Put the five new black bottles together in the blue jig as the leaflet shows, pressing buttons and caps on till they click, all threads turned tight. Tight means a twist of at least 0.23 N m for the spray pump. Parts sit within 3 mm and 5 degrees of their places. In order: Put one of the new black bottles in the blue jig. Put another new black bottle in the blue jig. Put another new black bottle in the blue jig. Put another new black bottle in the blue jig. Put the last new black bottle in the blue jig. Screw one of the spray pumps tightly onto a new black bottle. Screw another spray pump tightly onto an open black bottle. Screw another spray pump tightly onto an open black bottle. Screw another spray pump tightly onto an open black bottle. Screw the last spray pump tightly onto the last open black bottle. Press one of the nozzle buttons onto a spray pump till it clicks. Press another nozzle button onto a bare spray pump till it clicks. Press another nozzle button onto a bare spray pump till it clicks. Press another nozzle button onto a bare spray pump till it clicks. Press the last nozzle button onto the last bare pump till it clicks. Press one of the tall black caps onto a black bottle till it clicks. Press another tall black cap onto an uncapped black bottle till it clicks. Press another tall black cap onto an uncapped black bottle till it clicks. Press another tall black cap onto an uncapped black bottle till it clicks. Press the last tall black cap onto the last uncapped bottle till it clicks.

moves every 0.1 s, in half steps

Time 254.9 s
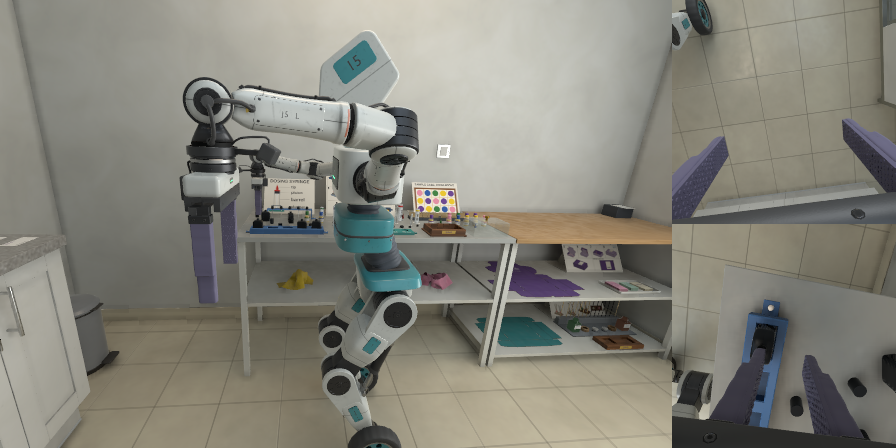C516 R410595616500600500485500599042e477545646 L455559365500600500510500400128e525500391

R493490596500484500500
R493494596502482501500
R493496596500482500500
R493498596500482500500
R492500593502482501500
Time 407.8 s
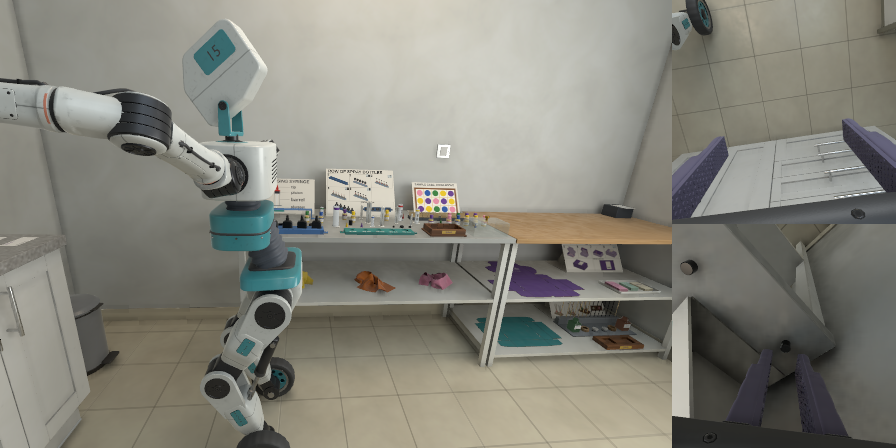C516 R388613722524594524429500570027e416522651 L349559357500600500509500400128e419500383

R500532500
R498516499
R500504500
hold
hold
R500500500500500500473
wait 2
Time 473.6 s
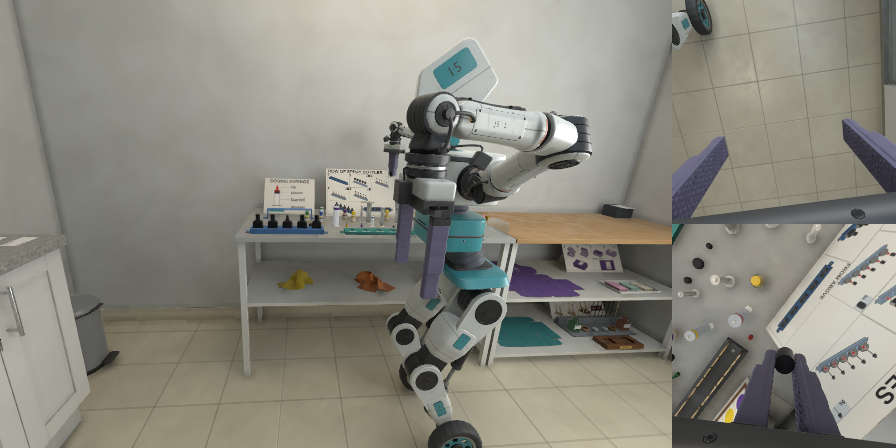C516 R583554706501600501442499582019e635505654 L536559373500600500510500400128e606499400

R415500429e483502510
R415500429e477488508
R417502431e469474505
R417500431e464480509
R417500431
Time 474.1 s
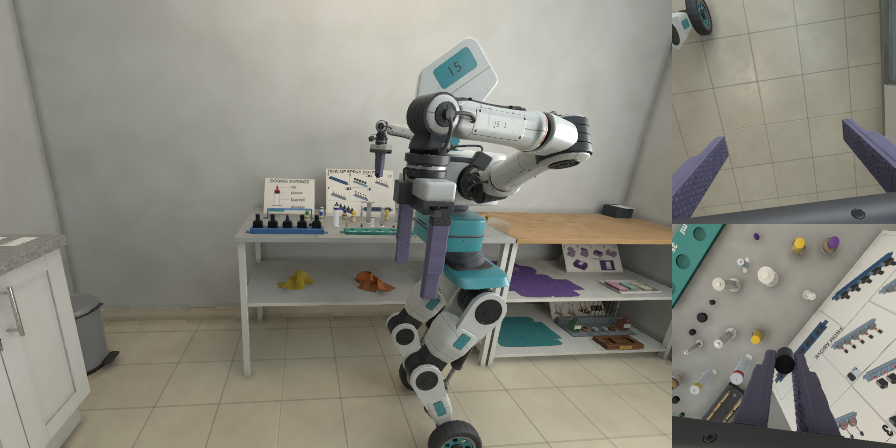C516 R560554686501600501442500582019e628501656 L536559373500600500510500400128e606499400

R435502446
R470502473
hold
hold
hold
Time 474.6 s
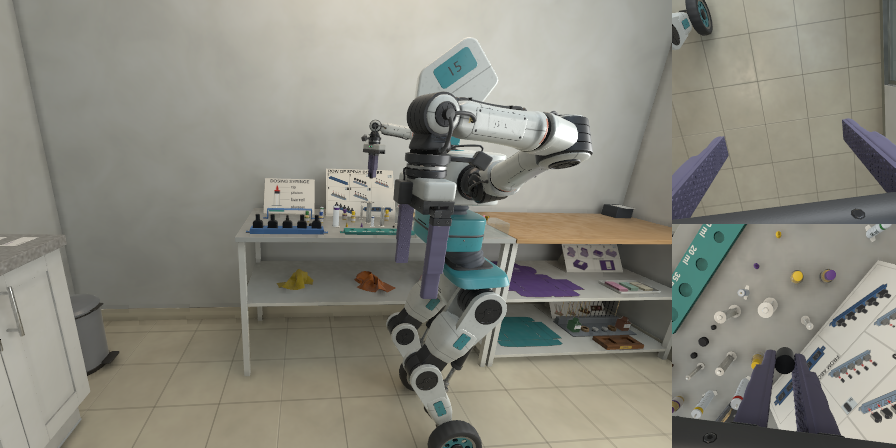C516 R552555678500600500442500582019e623500658 L536559373500600500510500400128e606499400

hold
R465500473
R429500441
R415502429
R420500433
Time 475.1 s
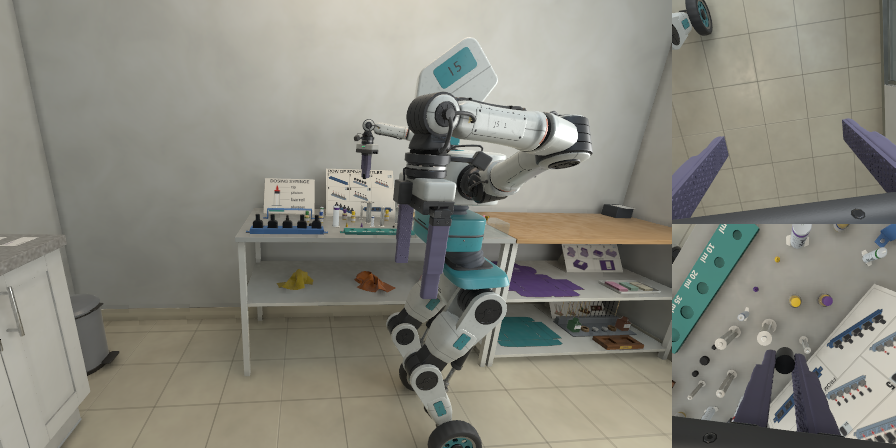C516 R539555668501600501442500582019e613501661 L536559373500600500510500400128e606499400

R436500445
R452500458e457494501
R457500464e464476492
R455498463e460476491
R441498452e444478489
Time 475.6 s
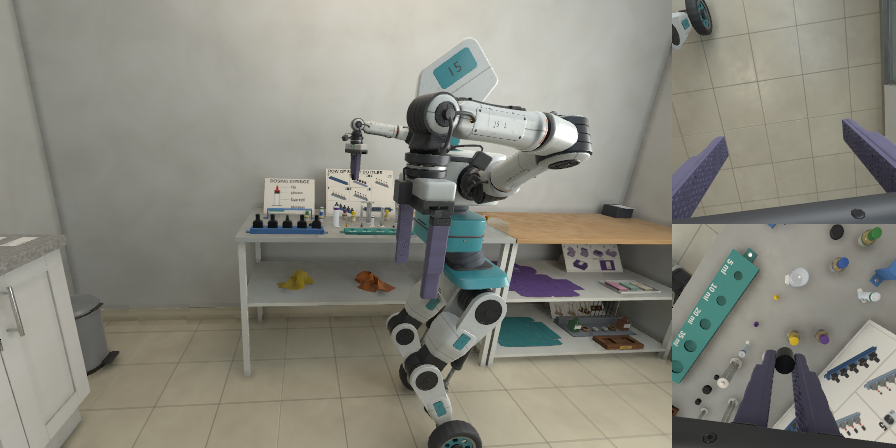C516 R525555655501600501442500582019e599498661 L536559373500600500510500400128e606499400

R426500439e428468480
R417500431
R415500429
R415500429e420468457
R417500431e421474453
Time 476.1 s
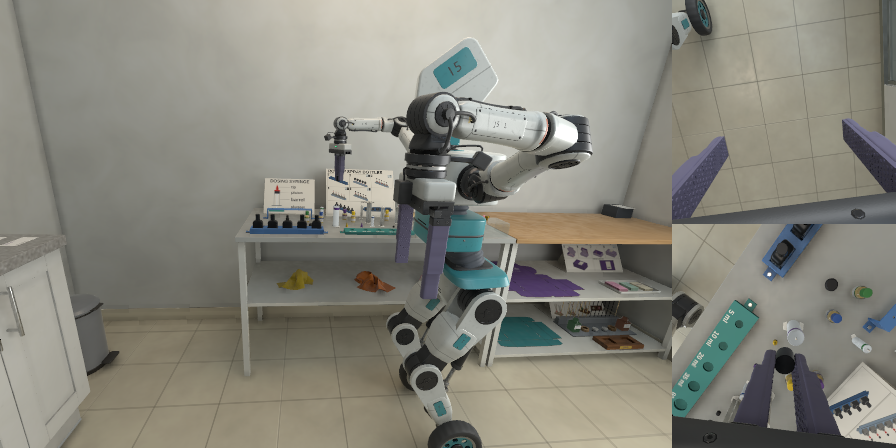C516 R504555637501600501442500582019e577487651 L536559373500600500510500400128e606499400

R417500431e422478444
R419500432e423486442
R432506441e434500455
R445518456e447516474
R464550474e462530495
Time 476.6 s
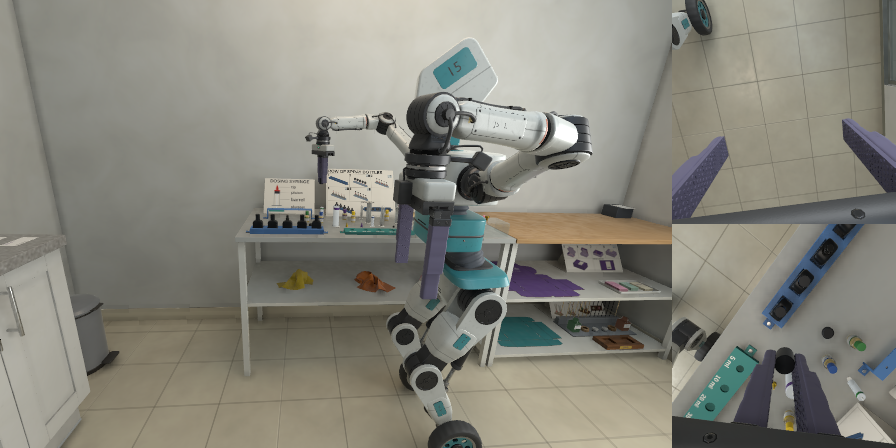C516 R484557620501600501442500582019e557486637 L536559373500600500510500400128e606499400

R481582486e474532506
R490598493e480532510
R495598497
R498580499
R497556500
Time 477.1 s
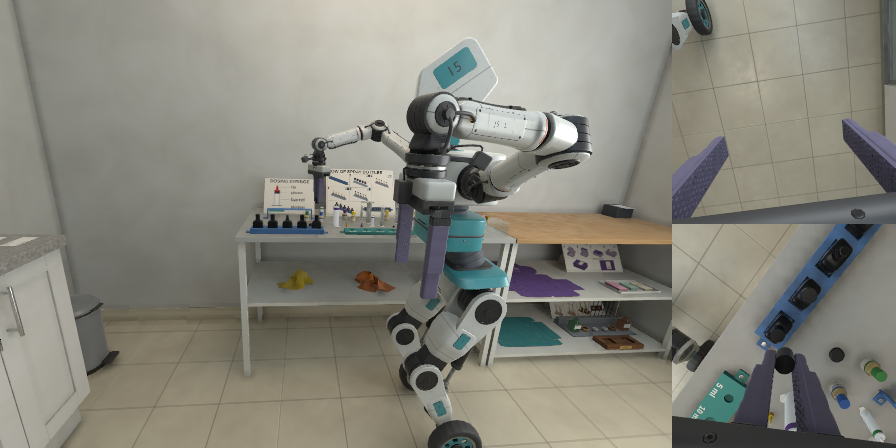C516 R481581617500600500442500582019e551494639 L536559373500600500510500400128e606499400

R500530500
hold
hold
hold
B501500500
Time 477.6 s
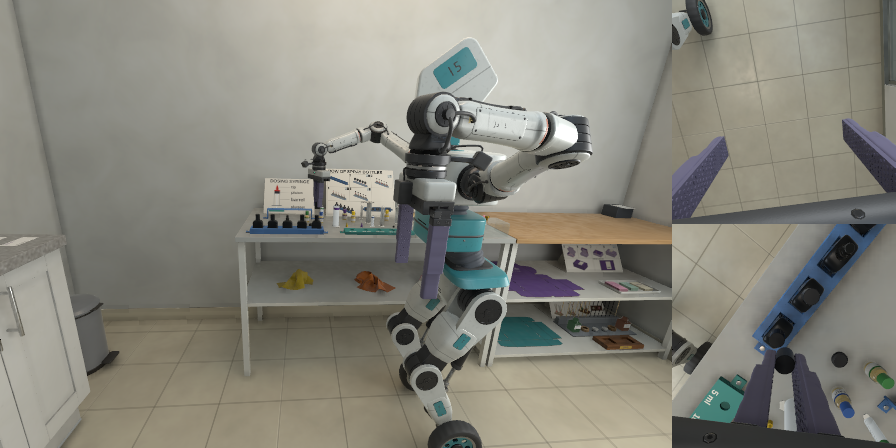C516 R481585617500600500442500582019e550495639 L536559373500600500510500400128e606499400

B510500500
B524500500
B539500500
B548500500
B551500500
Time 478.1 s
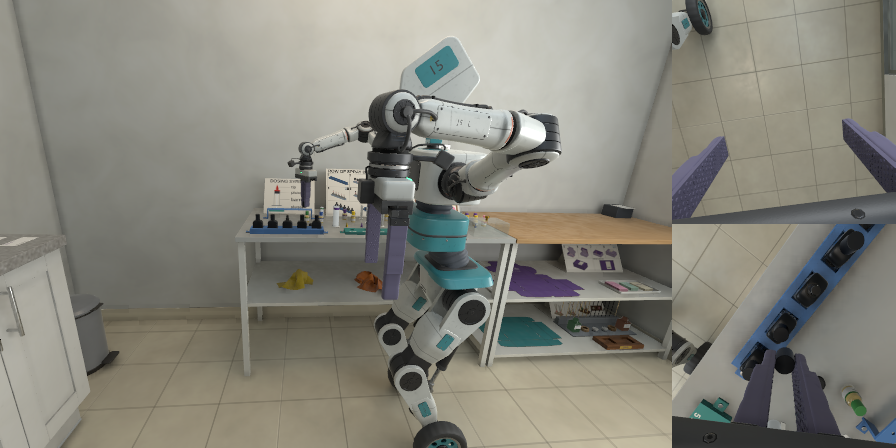C516 R463585615500600500442500582019e535495638 L518559372500600500510500400128e591499398

B546500500
B536500500
R502498501 B521500500
hold
hold
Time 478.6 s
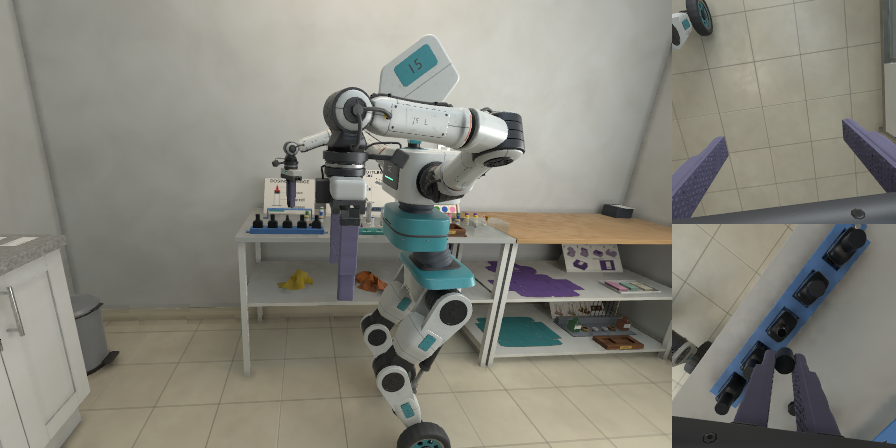C516 R450585614500600500442500582019e518495636 L504559370500600500510500400128e574499397

hold
hold
hold
hold
hold
R491512491
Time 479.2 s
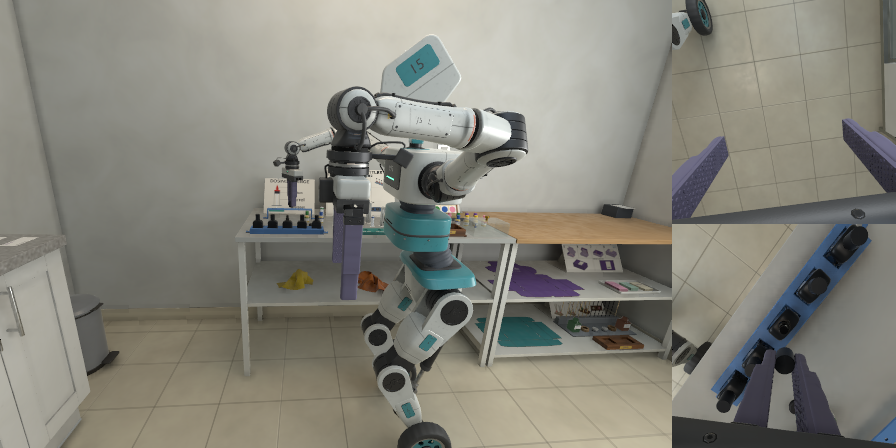C516 R450585614500600500442500582019e519495636 L505559370500600500510500400128e575499397

R483526483
R481538482
R487544488
R492542494
R497534498499502502500
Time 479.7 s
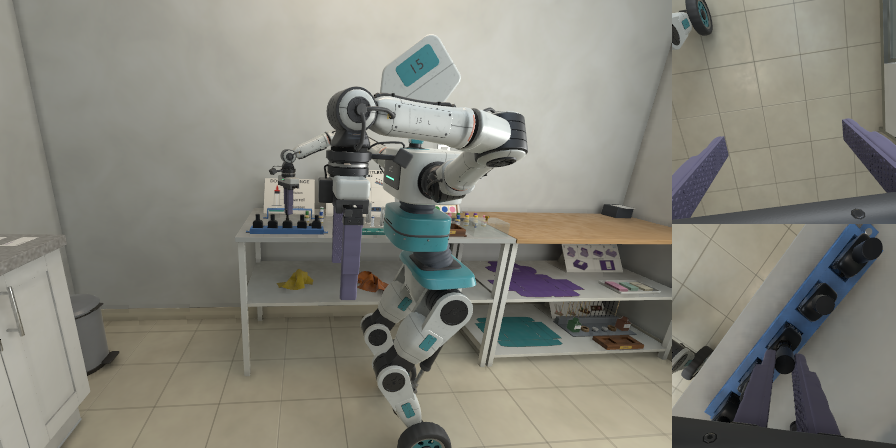C516 R447594611500600500442500582019e513499632 L505559370500600500510500400128e575499397

R500524500499508502500
R503516500500520500500
R501510498500548500500
R502510497500578500500
R502512497500594500500e494494488
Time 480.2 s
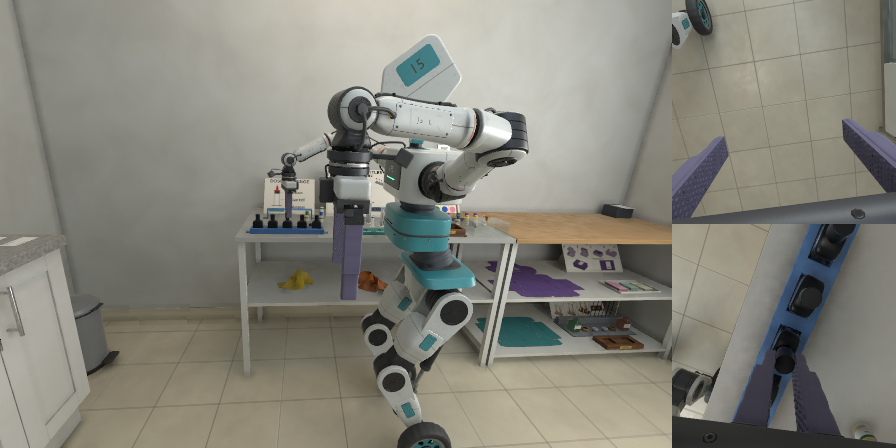C516 R447598610499600500475500597019e512498630 L505559370500600500510500400128e575499397

R501514496501598498500e495504497
R500514497498596499500e494508498
R500516497498590499500e496508499
R500514497500564500500e494506498
R498508499502532501500
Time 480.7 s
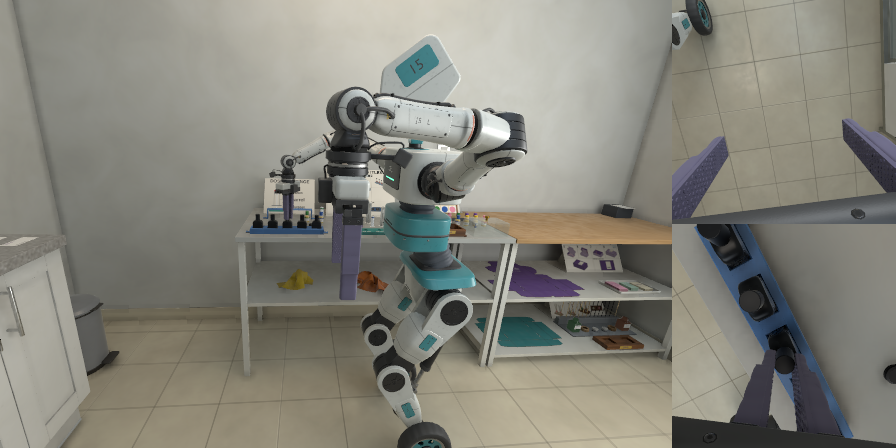C516 R447600609500600500553500585019e511499630 L505559370500600500510500400128e575499397

R500512500500512500500
R500516500
R502516501
hold
R500516503
hold
R500514503500500500510
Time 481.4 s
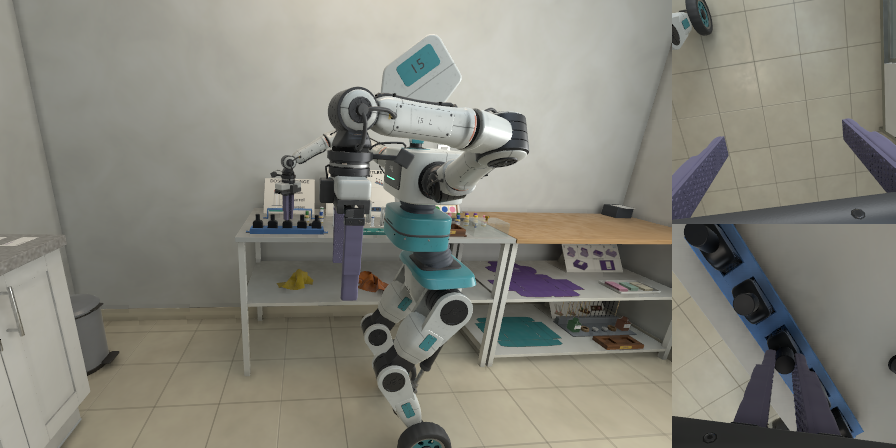C516 R447600609499600500558500582019e511499629 L505559370500600500510500400128e575499397

R500508503501500498505
R499502502501500498517
R499500502
hold
hold
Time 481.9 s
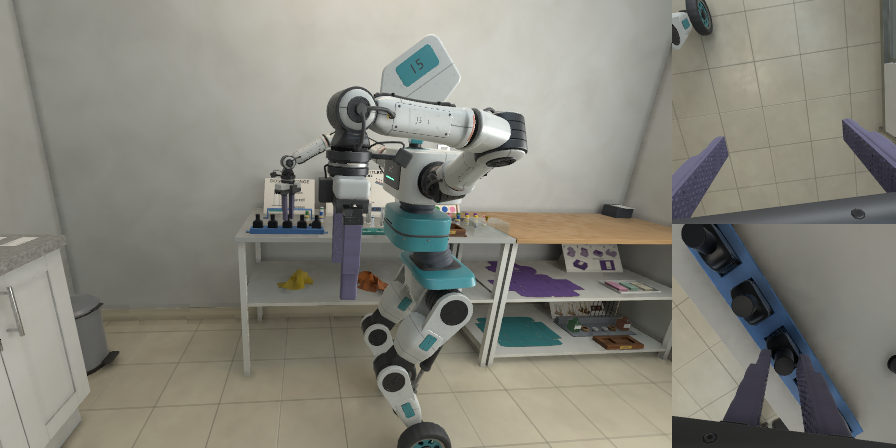C516 R446600609500600500558500581029e511499629 L505559370500600500510500400128e575499397

R501498498
hold
hold
hold
R500496500
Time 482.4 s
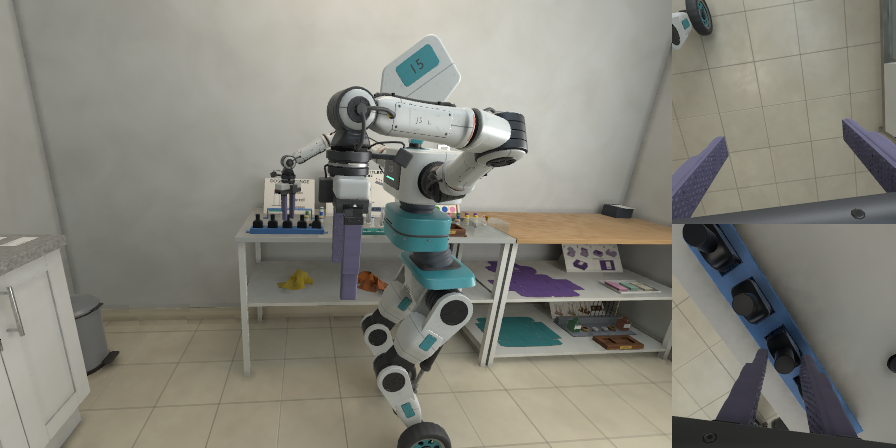C516 R447600609500600501558500581036e511499629 L505559370500600500510500400128e575499397

R500478500
R500454500500500500540
R500432500500500500540e519484511
R501418496498500499523e521486515
R502418484e516478502
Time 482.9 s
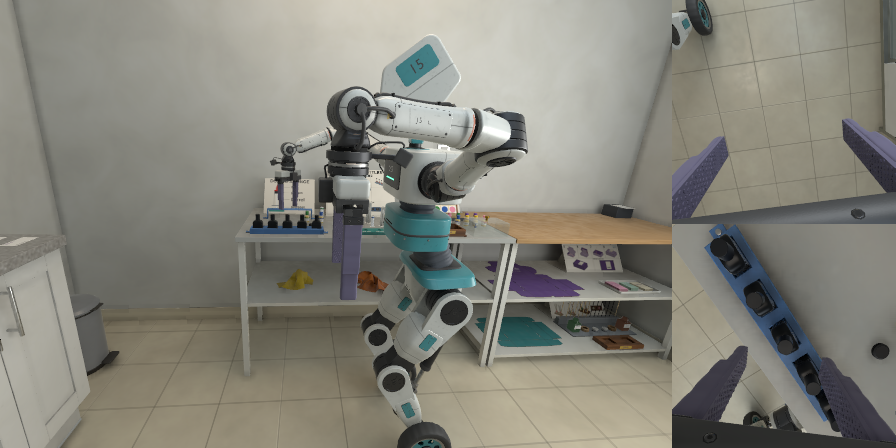C516 R447584608500600500558500581080e515495631 L505559370500600500510500400128e575499397

R502424470500500500500e509480494
R503444465e503490495
R503466472e499494494
R500484486
hold
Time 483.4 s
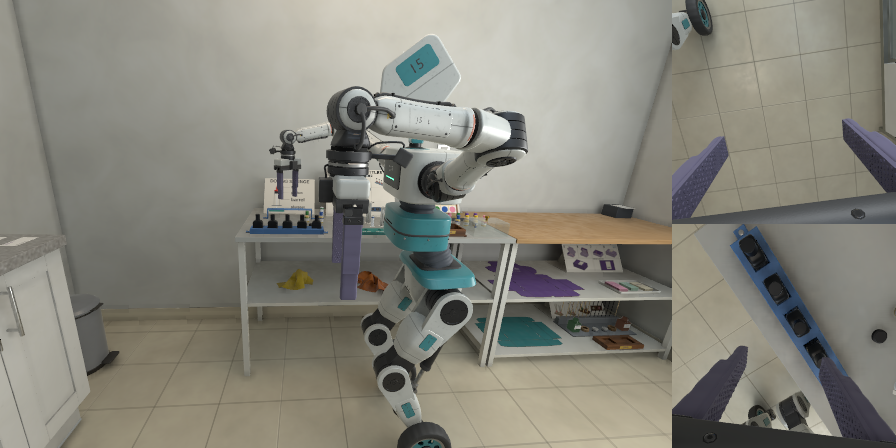C516 R447572602500600500558500581080e516491630 L505559370500600500510500400128e575499397

R501500498
hold
hold
hold
hold
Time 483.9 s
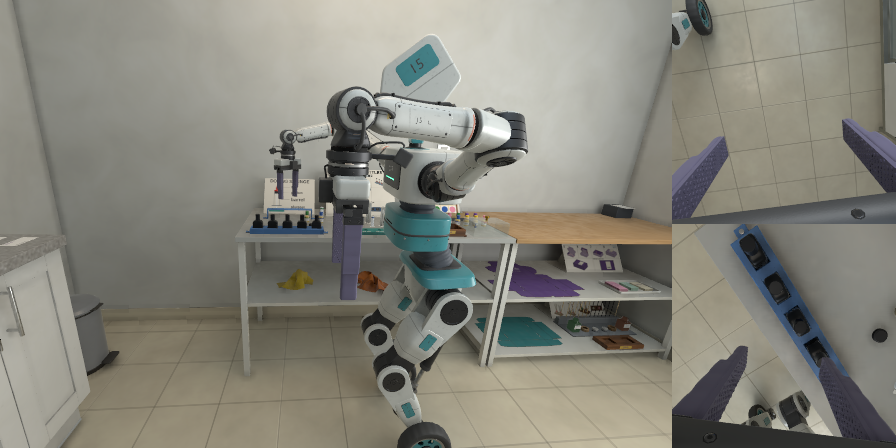C516 R447572601500600500558500581080e516491630 L505559370500600500510500400128e575499397

hold
hold
hold
hold
hold
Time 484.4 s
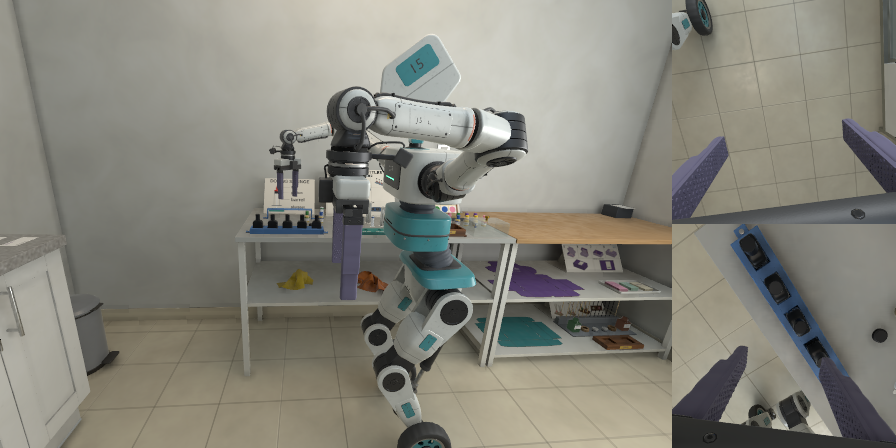C516 R447572602500600500558500581080e516491630 L505559370500600500510500400128e575499397

done
